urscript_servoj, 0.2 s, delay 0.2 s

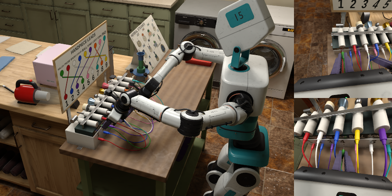R joints 103 -9 -115 65 -103 51 -83, 628 131 53, 59 19 -79, -10 -95 -30, 11. L joints 115 54 -114 85 -82 53 -152, 649 306 141, 55 -19 -81, -10 -98 16, 11. Torso joints 358. Base. Camera 140 1474 1119, 21 -81 -55, -97 -25 0
servoj([1.7928, -0.1518, -2.0055, 1.1379, -1.8022, 0.8948, -1.4439]) # right
rq_move(233) # right
servoj([2.0015, 0.9371, -1.9852, 1.4887, -1.4372, 0.9234, -2.6614]) # left
rq_move(233) # left
set_torso([0.358])
set_base([0.000, 0.000, 0.0000])

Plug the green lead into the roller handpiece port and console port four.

servoj([1.7862, -0.1551, -2.0080, 1.1296, -1.8039, 0.8906, -1.4441]) # right
rq_move(255) # right
servoj([1.9970, 0.9341, -1.9856, 1.4847, -1.4391, 0.9189, -2.6611]) # left
rq_move(255) # left
